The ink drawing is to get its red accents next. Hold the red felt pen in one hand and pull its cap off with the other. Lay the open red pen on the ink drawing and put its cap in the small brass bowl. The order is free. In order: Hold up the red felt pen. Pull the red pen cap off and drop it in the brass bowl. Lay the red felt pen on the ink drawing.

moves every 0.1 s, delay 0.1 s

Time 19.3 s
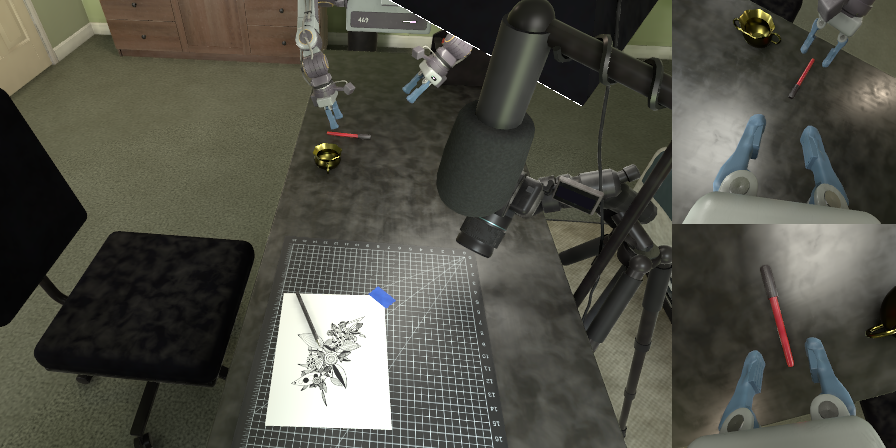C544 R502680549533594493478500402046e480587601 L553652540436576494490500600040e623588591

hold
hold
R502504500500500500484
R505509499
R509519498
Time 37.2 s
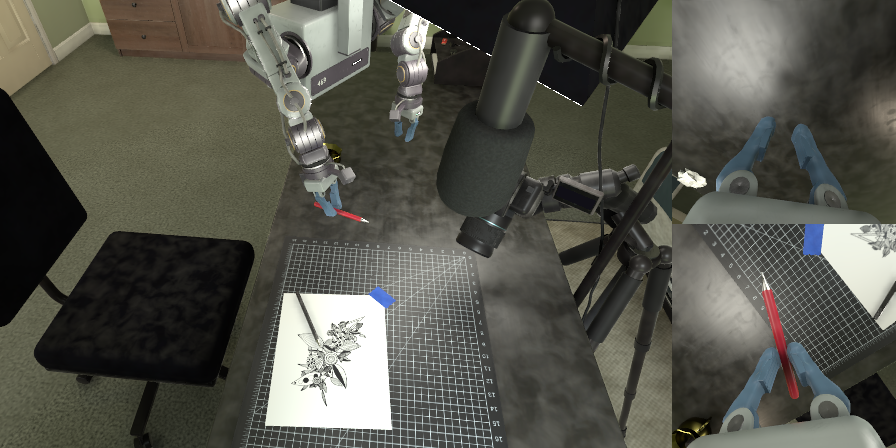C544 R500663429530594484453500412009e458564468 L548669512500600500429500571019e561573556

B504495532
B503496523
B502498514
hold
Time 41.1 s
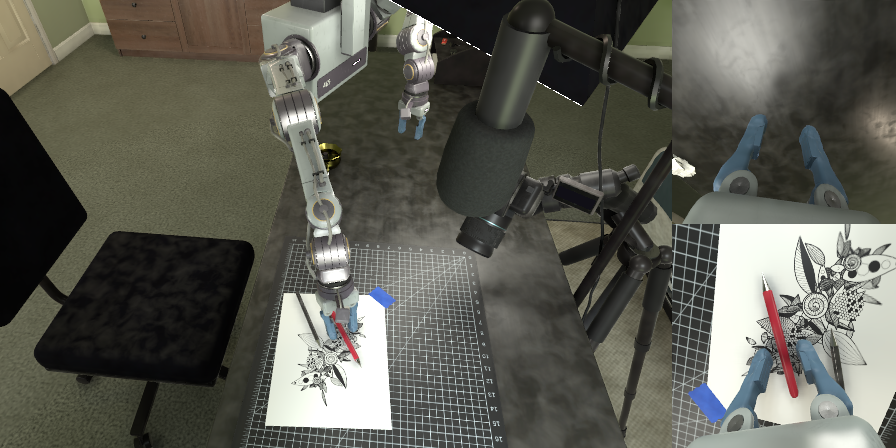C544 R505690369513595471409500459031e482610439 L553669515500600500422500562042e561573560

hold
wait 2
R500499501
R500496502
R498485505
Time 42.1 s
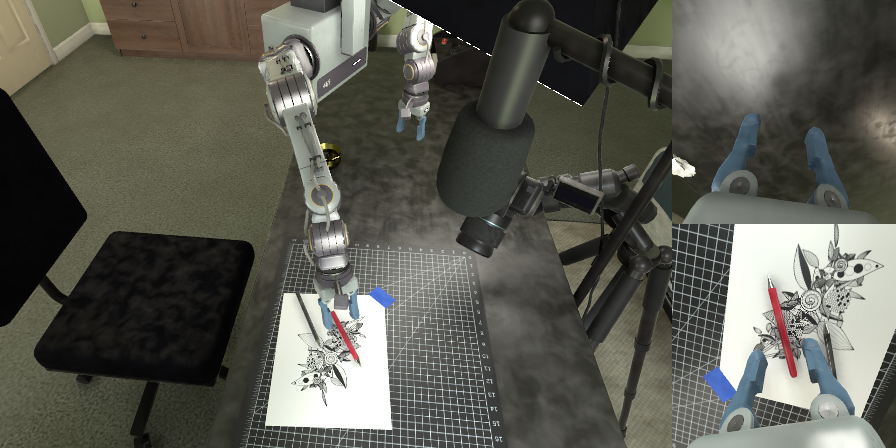C544 R504681371513595471409500459040e480602440 L553669515500600500422500562050e561573560

R492451516
R493460513
R495471509
R497483505
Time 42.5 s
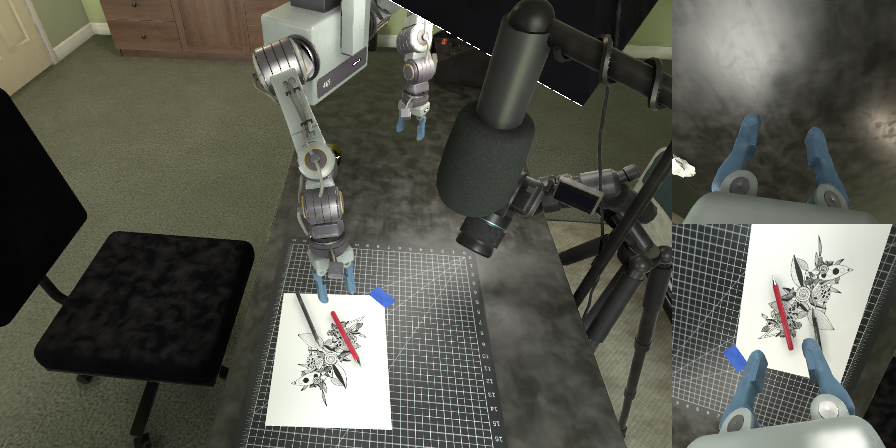C544 R502668376514594470409500459040e475587444 L553669515500600500422500562050e561573560

hold
hold
hold
hold
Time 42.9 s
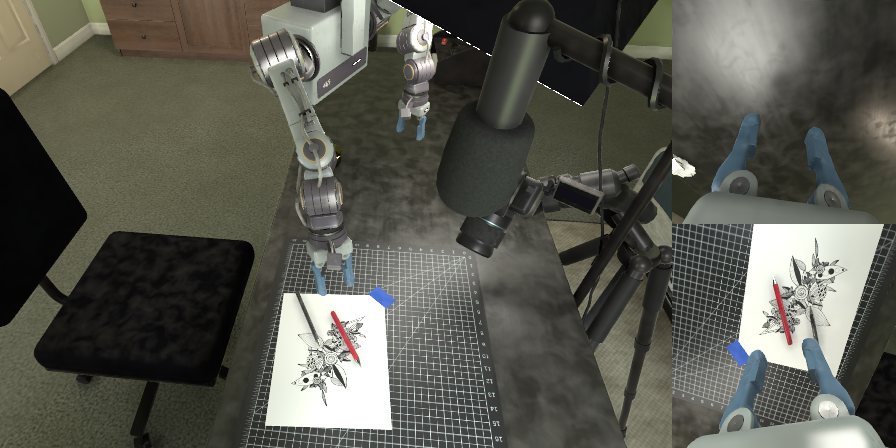C544 R501664377513595471409500459040e474584446 L553669515500600500422500562050e561573560

hold
hold
hold
hold
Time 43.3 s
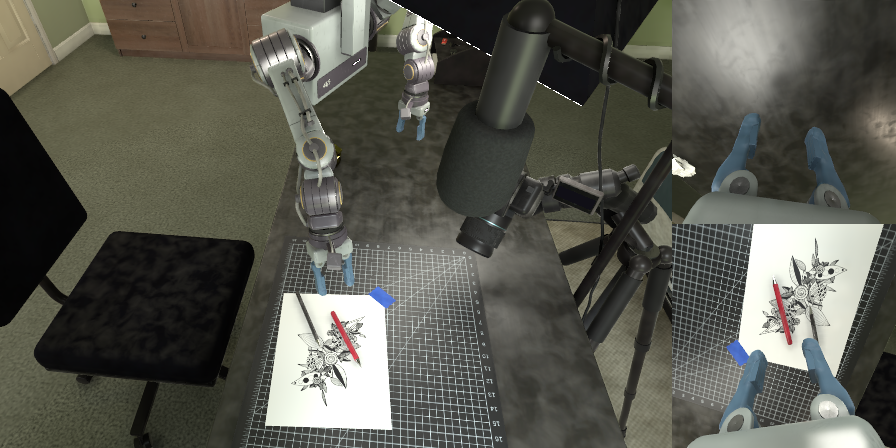C544 R501664377513595471409500459040e474584446 L553669515500600500422500562050e561573560

hold
hold
hold
hold
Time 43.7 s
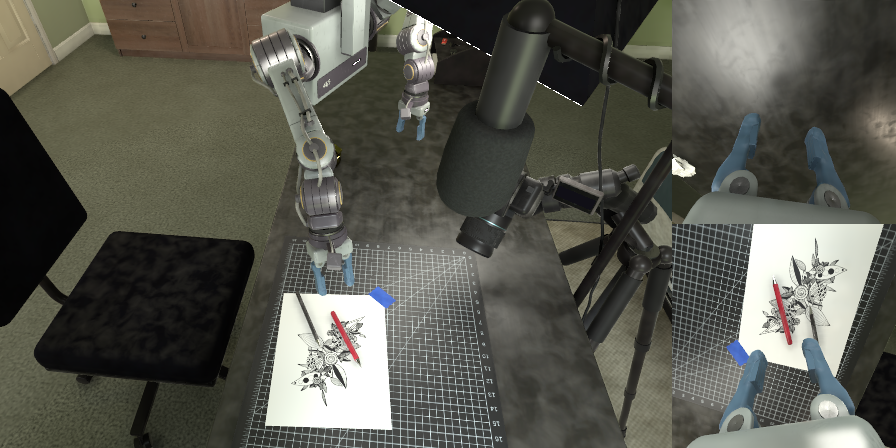C544 R501664377513595471409500459040e474584446 L553669515500600500422500562050e561573560

done
